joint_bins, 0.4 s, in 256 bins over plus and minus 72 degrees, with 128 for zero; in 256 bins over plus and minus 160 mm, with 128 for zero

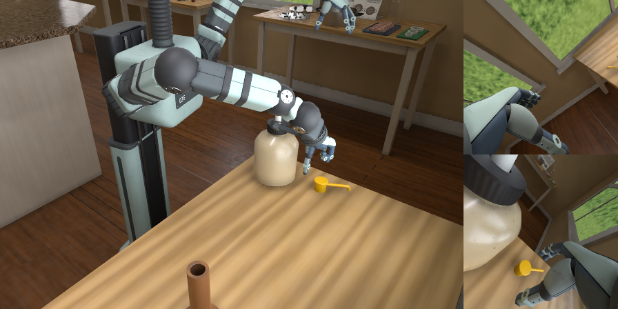R joints 124 25 42 83 16 -36 -78, 574 -95 99, 0 0 -100, 36 93 0, 74, tips 13 -4 105, 20 82 105, 5 83 105, -8 34 55. L joints 164 30 45 85 68 -33 -41, 507 245 366, 0 0 -100, -100 0 0, 81, tips 13 10 103, 18 -89 104, 3 -89 105, -11 -90 102. Torso joints 680. Base. Camera 717 -918 641, -36 76 -54, 90 43 0

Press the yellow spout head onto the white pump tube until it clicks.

115 116 126 107 119 111 115 234 128 128 128 128 128 128 128 128 128 128 128 128 128 128 128 128 128 128 128 255 128 128 128 128 128 128 128 128 128 128 128 128 128 128 128 128
